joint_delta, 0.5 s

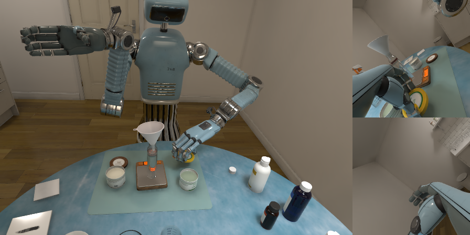R joints 58 15 5 132 -40 -95 99, 576 -292 470, 99 16 4, 16 -99 2, 108, tips 16 23 126, 25 155 127, 7 155 127, -11 156 122, -28 156 103. L joints 43 63 -40 108 -90 39 152, 537 82 57, 6 -11 -99, -46 88 -12, 68, tips 16 -46 128, 25 -131 127, 6 -131 127, -11 -127 122, -28 -129 106. Torso joints 289. Camera 1140 -58 572, -86 13 -50, 10 99 7

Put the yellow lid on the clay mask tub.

R499500501502501499499500 L504444565386609472375485t500496500i500504500m500503499r500502500l500500500
